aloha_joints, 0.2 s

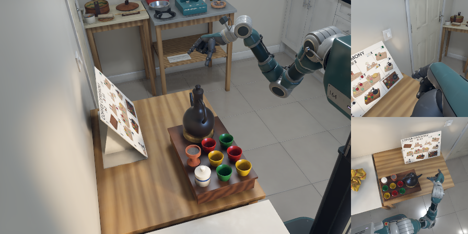R joints -7 33 57 130 36 -90 59, 382 -508 1200, 65 18 -74, 33 -94 6, 72, tips 15 -12 123, 15 106 124, 6 44 74, -10 40 66, -22 39 59. Torso joints 848. Base. Camera 775 615 1836, -19 -76 -63, -96 28 -6
[-0.114, 0.568, 0.997, 2.262, 0.633, -1.575, 1.021, 0.75, 0.015, -0.012, 0.123, 0.015, 0.106, 0.124, 0.006, 0.044, 0.074, -0.010, 0.040, 0.066, -0.022, 0.039, 0.059, 0.848, 0.000, 0.000, 0.000]

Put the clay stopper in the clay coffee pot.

[-0.101, 0.538, 1.008, 2.256, 0.503, -1.566, 1.101, 0.74, 0.015, -0.012, 0.123, 0.015, 0.105, 0.124, 0.006, 0.044, 0.073, -0.010, 0.040, 0.066, -0.022, 0.040, 0.059, 0.848, 0.000, 0.000, 0.000]
